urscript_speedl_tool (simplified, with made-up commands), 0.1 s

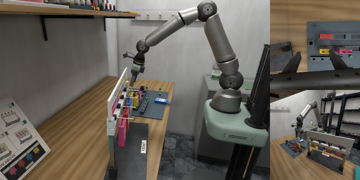R -9 366 1013, -25 97 4, 18 1 98, 72. Base. Camera 573, 0 38 92, 100 -1 0

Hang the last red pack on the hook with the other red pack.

speedl(in_tool([0.034, 0.115, 0.164, -0.09, 0.02, 0.20]), a=5)
rq_move(89)
set_base([0.000, 0.000, 0.00])
